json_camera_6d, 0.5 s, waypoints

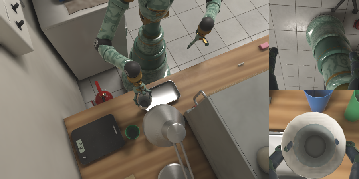R 44 53 862, 31 79 53, -88 45 -17, 52, tips 0 -32 97, 0 31 97. L 345 -254 1069, 1 33 94, -92 38 -13, 83, tips 0 50 96, 0 -49 97. Camera 941, -1 -34 -94
{"right": {"position": [0.044, 0.053, 0.862], "rotation": [0.371, 0.414, -0.832, -0.876, 0.453, -0.165], "gripper": 0.052, "thumb": [0.000, -0.032, 0.097], "index": [0.000, 0.031, 0.097]}, "left": {"position": [0.345, -0.254, 1.069], "rotation": [0.399, 0.863, -0.309, -0.917, 0.378, -0.127], "gripper": 0.083, "thumb": [0.000, 0.050, 0.096], "index": [0.000, -0.049, 0.097]}}

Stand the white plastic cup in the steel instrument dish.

{"right": {"position": [0.122, 0.004, 0.884], "rotation": [0.494, 0.334, -0.803, -0.763, 0.609, -0.216], "gripper": 0.038, "thumb": [0.000, -0.029, 0.097], "index": [0.000, 0.025, 0.097]}, "left": {"position": [0.344, -0.254, 1.070], "rotation": [0.399, 0.863, -0.309, -0.917, 0.379, -0.128], "gripper": 0.083, "thumb": [0.000, 0.050, 0.096], "index": [0.000, -0.049, 0.097]}}
